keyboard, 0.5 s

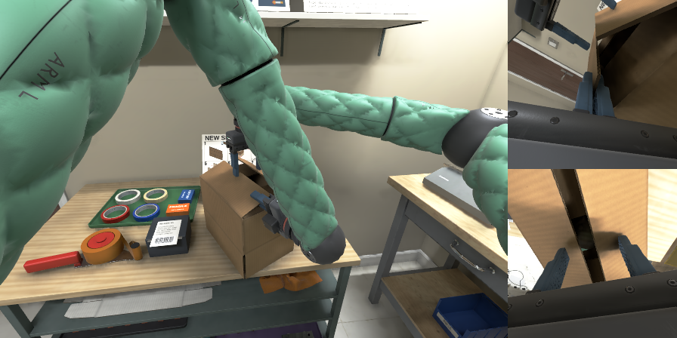R -19 307 632, 1 100 0, 84 -1 54, 70. L 6 332 514, -61 3 79, 29 94 19, 3. Base. Camera 573, 0 44 90, 100 0 0

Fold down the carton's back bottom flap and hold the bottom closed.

R> a31 f10 w43 x1 L> a1 r1 w1 z11
